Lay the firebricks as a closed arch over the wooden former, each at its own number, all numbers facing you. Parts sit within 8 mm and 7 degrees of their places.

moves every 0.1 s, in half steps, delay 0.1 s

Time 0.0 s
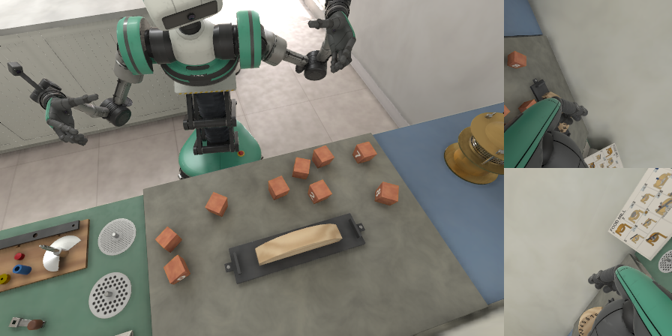C560 R393620354598485490491506401096t515488623i521606624m504606625r487607622l472604602e352697430 L545595389430484430440459569096t515512623i521394624m504394625r487393622l472396602e567673471

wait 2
Li501500500r500511501l500502501
Li502500500m501500500r500542494l502524507
Li502500500m502500500r502563467l506554496
Lr503551448l507561468
Ll505539455
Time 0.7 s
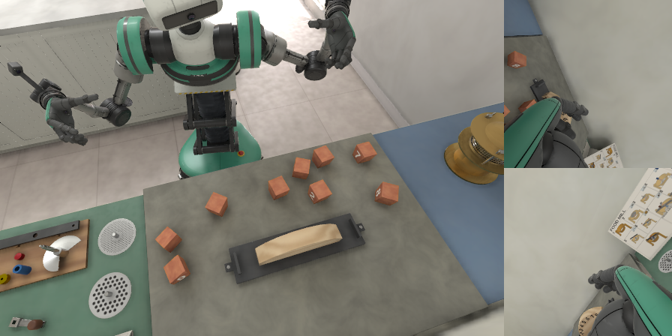C560 R393620354598485490491506401096t515488623i521606624m504606625r487607622l472604602e352697430 L545595389430484430440459569096t515512623i523395624m505394625r488437613l474423609e567673471

Ll501511465
Ll500499484
Lr500499495l500499494
hold
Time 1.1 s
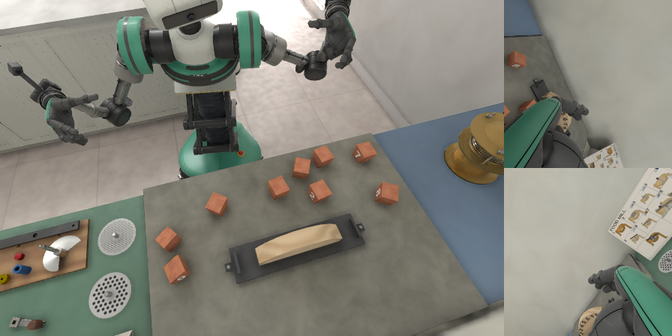C560 R393620354598485490491506401096t515488623i521606624m504606625r487607622l472604602e352697430 L545595389430484430440459569096t515512623i523394624m506394625r490461571l478461563e567673471

Ri501500500r500489501l500498501
Ri502500500m501500500r500458494l502476507
Ri502500500m502500500r502437467l506446496
Rm502500500r503449447l507439468
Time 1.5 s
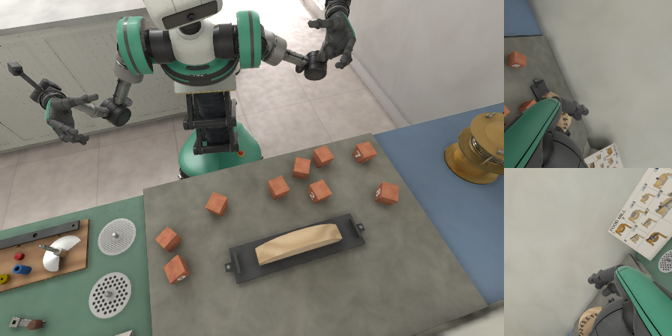C560 R393620354598485490491506401096t515488623i522605624m504606625r487590622l472598605e352697430 L545595389430484430440459569096t515512623i523394624m506394625r490460566l478461560e567673471

Rr502477457l505461455
Rl501489465
Rr500500496l500501484
Rr500500498
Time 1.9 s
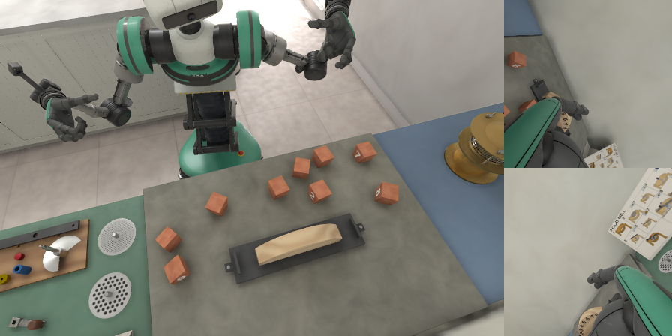C560 R393620354598485490491506401096t515488623i523606624m506606625r490539571l479538566e352697430 L545595389430484430440459569096t515512623i523394624m506394625r490460566l478461560e567673471

R500498500r500501495l501501497
R499492502r500500498 L500502500
R501486503r500500498e495486507 Le494500505
R501482503r500500499e494478513 Le489498509
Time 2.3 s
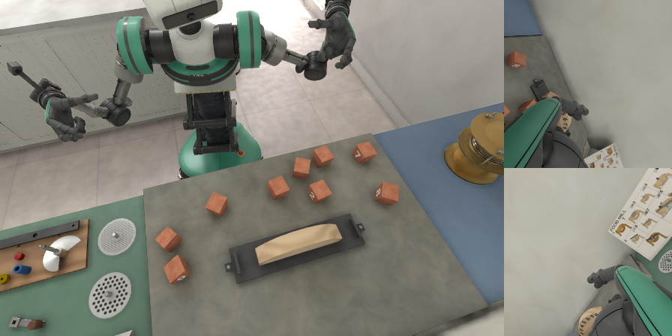C560 R393619354598485490491506401096t515488623i523606624m506606625r490540567l479539560e352697430 L545595389430484430440459569096t515512623i523394624m506394625r490460566l478461560e566673471

R501478503e497472515 Le488496511
R499478502e499472512 Le485498511
R500472500e499466512 Le483496515
R500468500e498462513 L501504498e479494517
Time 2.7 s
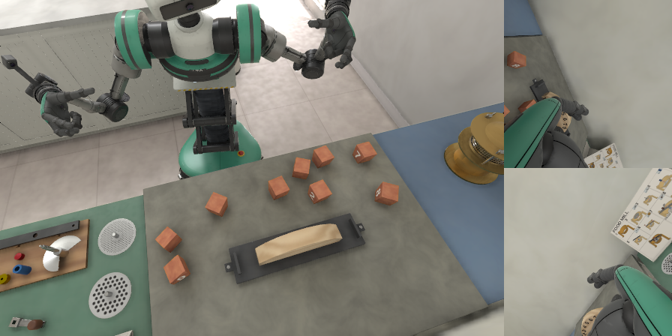C560 R393614354598485491491506401096t515488623i523606624m506606625r490540567l479540560e351691432 L545595390430484430440460569096t515512623i523394624m506394625r490460566l478461560e564672473

R499466502e498458513 Le476492517
R499464502500500500500e499456512 Le475492519
R500460500e499454512 Le472490520
R500458500e499452512 Le471488521
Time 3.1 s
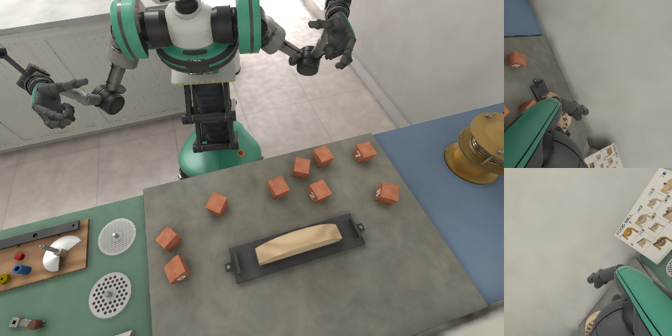C560 R393607355598485491491506401096t515488623i523606624m506606625r490540567l479540560e351682434 L545595390430484430440460569096t515512623i523394624m506394625r490460566l478461560e559671477

R500458500e499452512 Le471486521
R500458500e499452509 Le469486520
R500456500e499452509 Le469484520
R498458499e499450509 Le470482523
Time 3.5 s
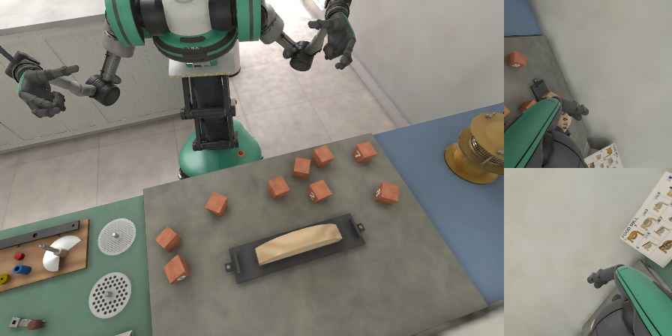C560 R393597355598485491491506401096t515488623i523606624m506606625r490540567l479540560e350671436 L545595389430484430440460569096t515512623i523394624m506394625r490460566l478461560e552668481

R499458497e499452509 Le470480523
R501458498e500452507 Le469480520
R500460500e499454509 Le469478520
R500464500e500456510 Le471476521
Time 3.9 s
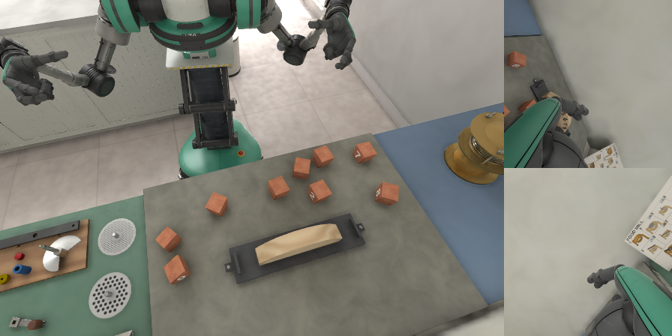C560 R393588354598485491491506401096t515488623i523606624m506606625r490540567l479540560e350661437 L545595389430483430440460569096t515512623i523394624m506394625r490460566l478461560e545664486

R500466500e502458511 L499500502e471476521
R500468500e502460511 Le470474518
R498472499e502464508 Le475478515
R499476497e499470504 Le482482512
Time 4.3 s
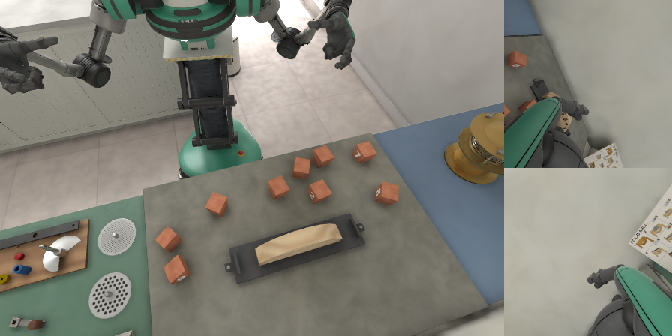C560 R393579354598485491491506401096t515488623i523606624m506606625r490540567l479540560e350649440 L545595390430484430440460569096t515512623i523394624m506394625r490460566l478461560e537658491

R501482498e498478503 Le487486508
R501484498e498482503 L500498500e491488506
R500488500e498486503 Le495490504
R500492500e499490502
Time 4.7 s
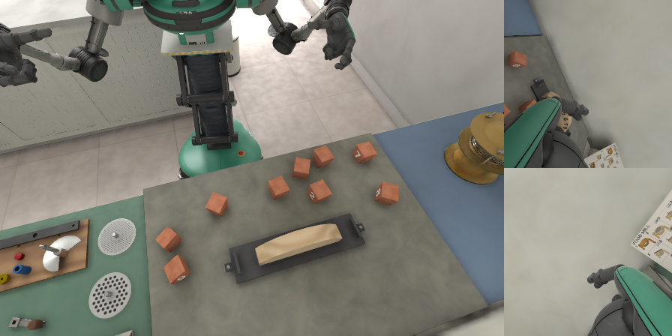C560 R393576354598485491491506401096t515488623i523606624m506606625r490540567l479540560e350646441 L545595389430484430440460569096t515512623i523394624m506394625r490460566l478461560e535656493

hold
hold
hold
hold
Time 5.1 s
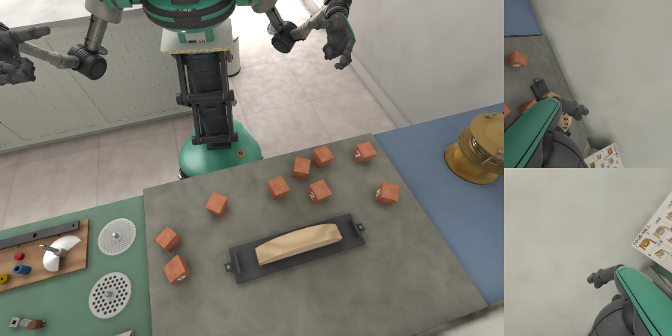C560 R393576354598485491491506401096t515488623i523606624m506606625r490540567l479540560e350645441 L545595389430484430440459569096t515512623i523394624m506394625r490460566l478461560e534655493

hold
hold
B503501501
B509502503
B515504505
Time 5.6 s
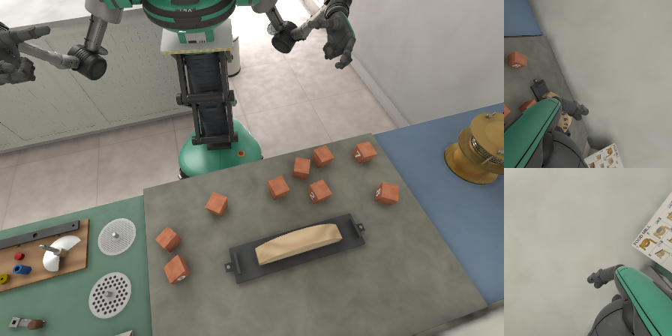C560 R393575354598485491492506401096t515488623i523606624m506606625r490540567l479540560e350645440 L546595390430484430440460569096t515512623i523394624m506394625r490460566l478461560e534655493

B520505507
B524506509
B529507510
B532508512
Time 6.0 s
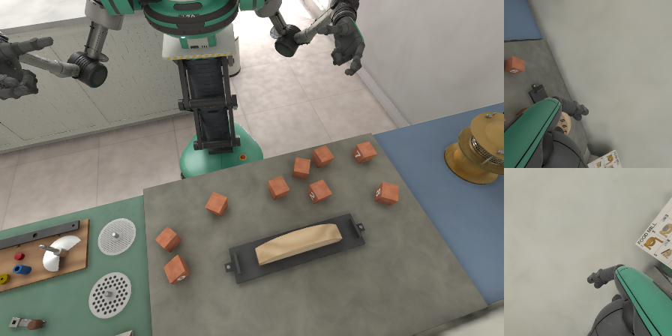C560 R400575343599485493494506400096t515488623i523606624m506606625r490540567l479540560e354645431 L551595382432484429439460568096t515512623i523394624m506394625r490460566l478461560e537655487

B536509513
B539510514
L502500497 B542511514
B543512515
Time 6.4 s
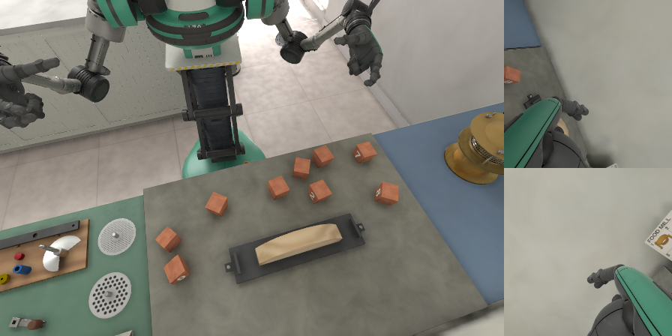C560 R411575326599485497498506400096t515488623i523606624m506606625r490540567l479540560e361645412 L560595371435484426436460565096t515512623i523394624m506394625r490460566l478461560e542655475

B544512516
B544512517
B544512516
B544511515
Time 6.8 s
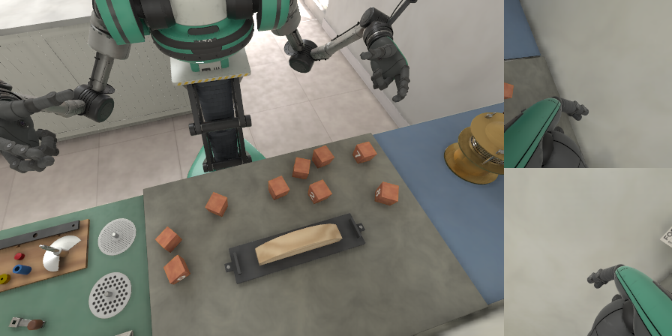C560 R428575303599485502503506400096t515488623i523606624m506606625r490540567l479540560e375645384 L575595356439484422432460562096t515512623i523394624m506394625r490460566l478461560e551655458

B542510515
B539510514
B537510513
B534509512
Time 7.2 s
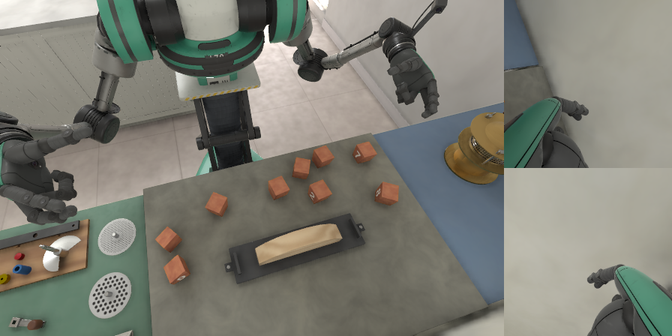C560 R440576287599485506507506400096t515488623i523606624m506606625r490540567l479540560e382645369 L585595346442484420430459559096t515512623i523394624m506394625r490460566l478461560e557655448

B529508511
B524506509
B520505507
B516504505
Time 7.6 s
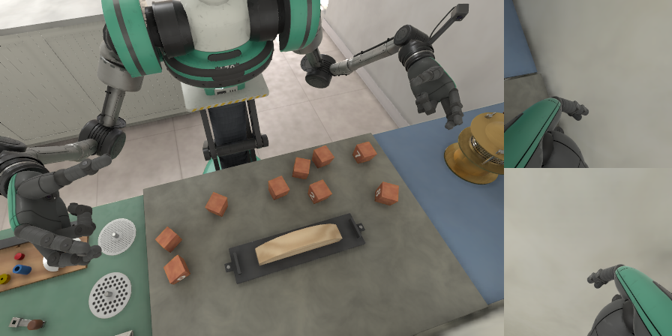C560 R451575274598485509510506401096t515488623i523606624m506606625r490540567l479540560e392645352 L594595338445484418428459557096t515512623i523394624m506394625r490460566l478461560e564655438

B510503504
B504501502
hold
hold
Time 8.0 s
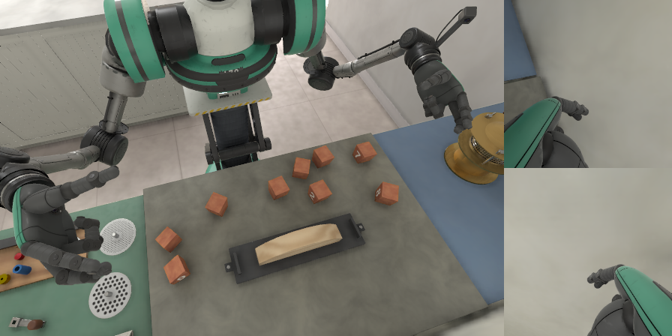C560 R454576271598485510511506401096t515488623i523606624m506606625r490540567l479540560e394645349 L596595336445484418428459556096t515512623i523394624m506394625r490460566l478461560e565655436

hold
hold
hold
hold
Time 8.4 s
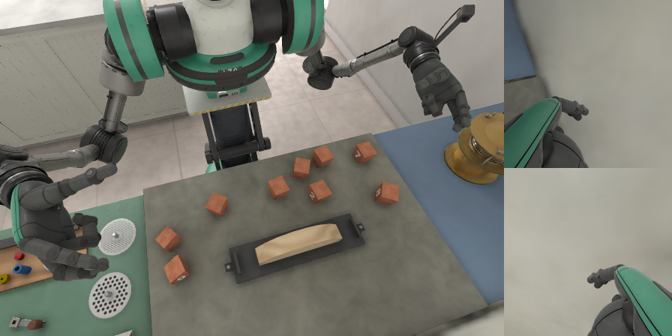C560 R453575272598485510511506401096t515488623i523606624m506606625r490540567l479540560e394645349 L596595337445484418428460556096t515512623i523394624m506394625r490460566l478461560e565655436

hold
hold
R499506502491502503500t500504501i500493501m500496500
R500514500480502508500t500510501i500492501m500490500
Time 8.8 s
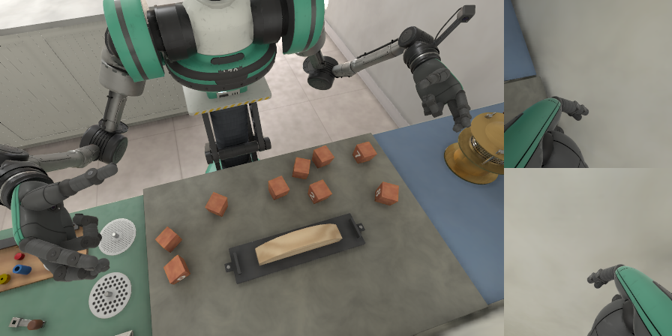C560 R453575272598485510511505401096t515488623i523605624m506606625r490540567l479540560e394645349 L596595337445484418428460556096t515512623i523394624m506394625r490460566l478461560e565655436

R500520500472502512500t500511501i501493501m500488500
R500522500467504516500t500506500i501495500m500495500
R499522502464502517500t500504500i500495500m500496500
R499522502464500517500t500510501i500495500m500495500r500500499l500500499
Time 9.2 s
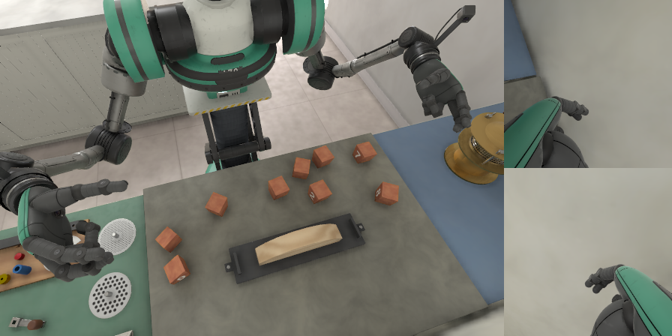C560 R453580272600498510509484402081t515499624i524595626m506596625r490540567l479540560e396647350 L596595337445484418428460556096t515512623i523394624m506394625r490460566l478461560e565655436

R499524502465500515500t500502500i500499500m500498500l500499500
R499524502465498515500m500499500
R500524500464498517500
R502524501466496518500
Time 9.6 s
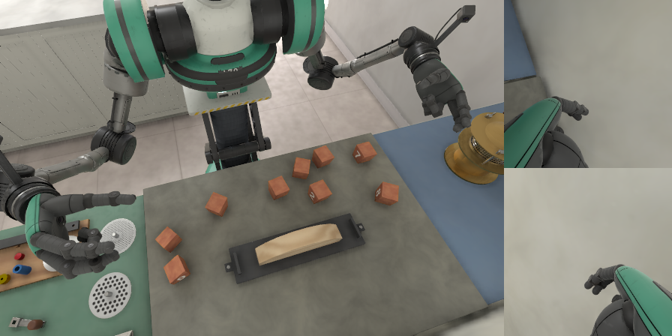C560 R453586272599512510514460409075t515502624i524593626m506593625r490540566l479539560e398649351 L596595337445484418428460556096t515512623i523394624m506394625r490460566l478461560e565655436

R501522503467494516500
R499522502465494515500
R500524500464492517500
R502524501466492518500
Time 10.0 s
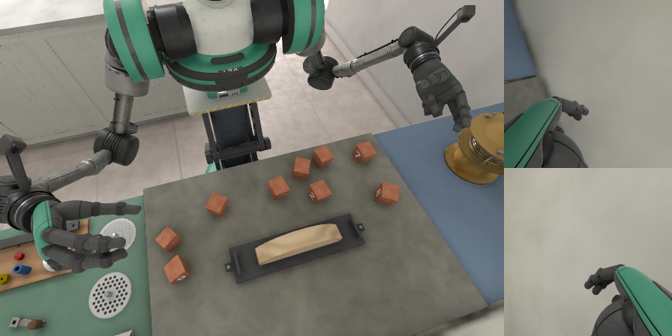C560 R453592273596526508523440423076t515501624i524593626m506593625r490540566l479539560e400649351 L596595337445484418428460556096t515512623i523394624m506394625r490460566l478461560e565655436

R501524503467490516500
R499524502467488516500
R500524500469488517500
R502522501469488517500
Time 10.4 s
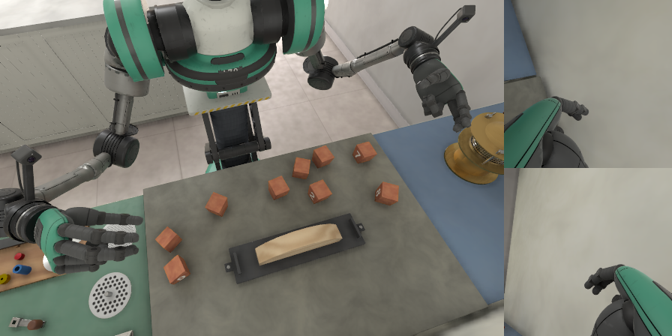C560 R453598273591540508537427443076t515501624i524593626m506593625r490540566l479539560e401648348 L596595337445484418428460556096t515512623i523394624m506394625r490460566l478461560e565655436

R502522501469486517500
R502524501469484517500
R502524501469484517500
R499524502470484518500
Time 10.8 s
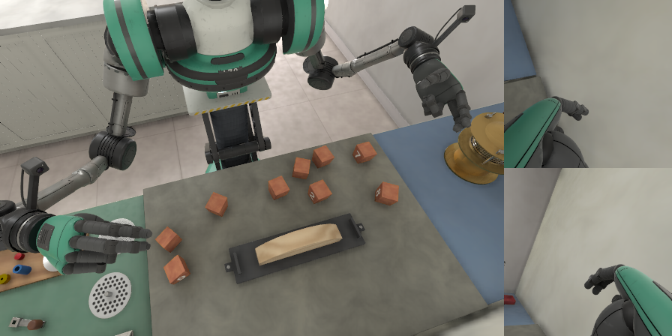C560 R453604273585553506552421466076t515501624i524593626m506593625r490540566l479539560e401645345 L596595337445484418428460556096t515512623i523394624m506394625r490460566l478461560e565655436

R499524502470482518500
R502524501473480518500
R503524502473480518500
R502522501473480518500
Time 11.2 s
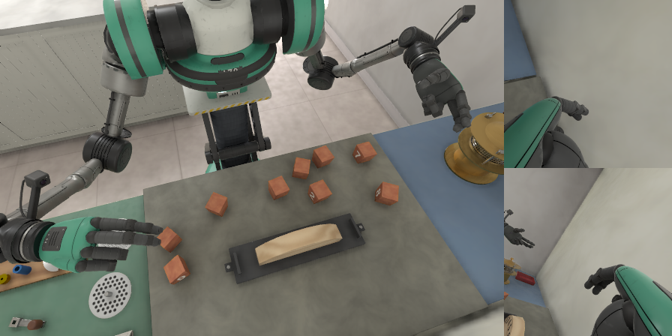C560 R453610274576565505565425491076t515501624i524593626m506593625r490540566l479539560e401642340 L596595337445484418428460556096t515512623i523394624m506394625r490460566l478461560e565655436

R502524501475478519500
R502524501475476519500
R502524501475476519500
R502524501478476519500e481470485
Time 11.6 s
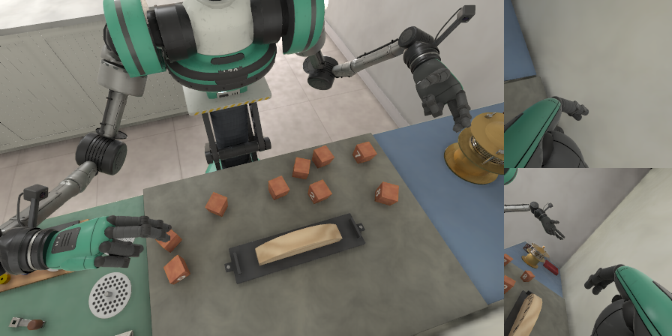C560 R453615274566575503574435518076t515501624i524593626m506593625r490540566l479539560e401637336 L596595337445484418428460556096t515512623i523394624m506394625r490460566l478461560e565655436

R502524501478476519500e474464485
R501524503478474519500e476462486
R503524502479474520500e479460485
R503524502482474519500e480458484
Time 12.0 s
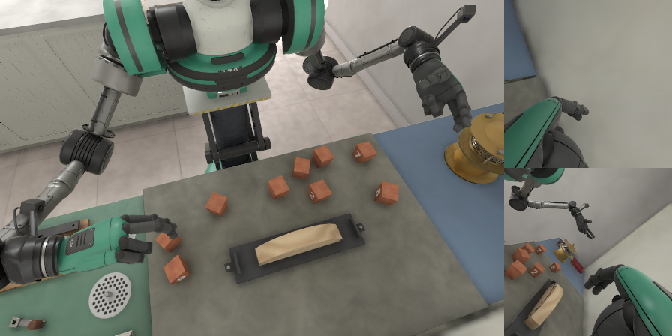C560 R453621274554584501576451542076t515501624i524593626m506593625r490540566l479539560e397630333 L596595337445484418428460556096t515512623i523394624m506394625r490460566l478461560e565655436

R502524501482472519500e485458483
R502524501482472519500e490460483
R503524502484472520500e495460482
R503524502485470519500e500460483
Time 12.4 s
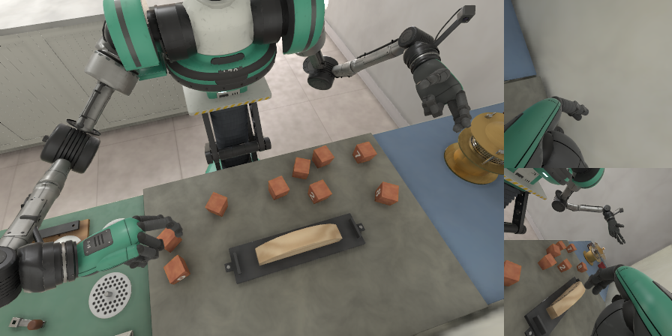C560 R453627274541591499571469563076t515501624i524593626m506593625r490540566l479539560e393621329 L596595337445484418428459556096t515512623i523394624m506394625r490460566l478461560e565655436

R502524501486470520500e502462482
R502524501486470520500e505462482
R503526502488470521500e510466482
R503524502489470519500e514466483
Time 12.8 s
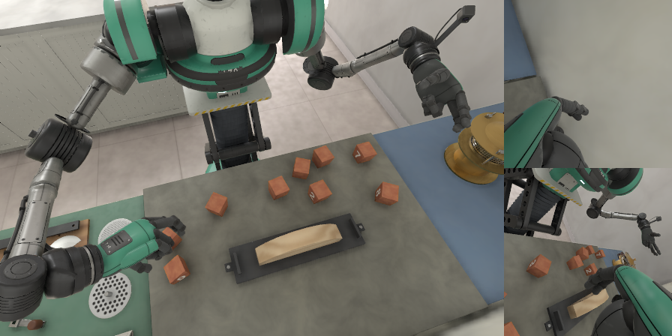C560 R453634275526597496555488583076t515501624i524593626m506593625r490540566l479539560e394611324 L596595337445484418428460556096t515512623i523394624m506394625r490460566l478461560e565655436

R503526502491470520500e516468484
R504526501491470520500e519466484
R503528502492468522500e521468483
R502524501494468520500e523468484
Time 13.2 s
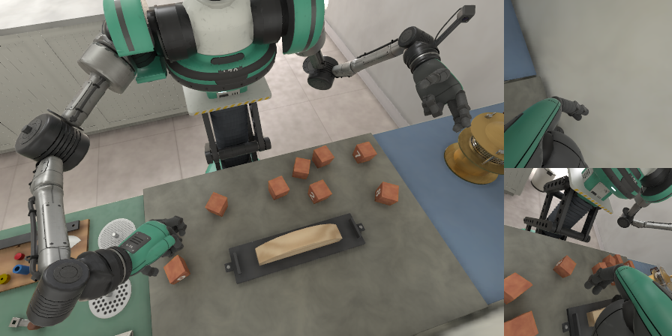C560 R453639275513599495538500592076t515501624i524593626m506593625r490540566l479539560e397605322 L596595337445484418428460556096t515512623i523394624m506394625r490460566l478461560e565655436

R503526502495468521500e527472485
R503526502495468521500e530472484
R503526502497468522500e531470487
R503526502499468523500e535472488
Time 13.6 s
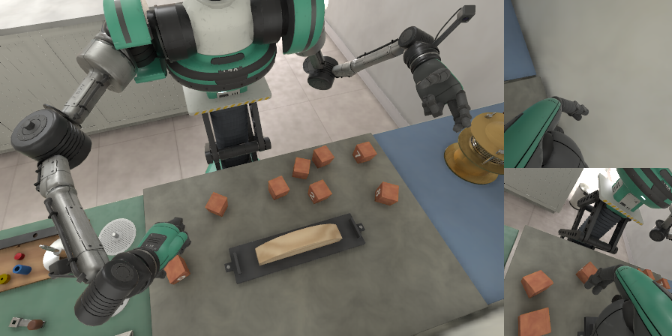C560 R453646275497600492510508599076t515501624i524593626m506593625r490540566l479539560e405597318 L596595337445484418428460556096t515512623i523394624m506394625r490460566l478461560e565655436

R503526502500470522500e537474489
R503528499500470522500e541476489
R502528501501468523500e546478490
R502528501504468522500e549480492
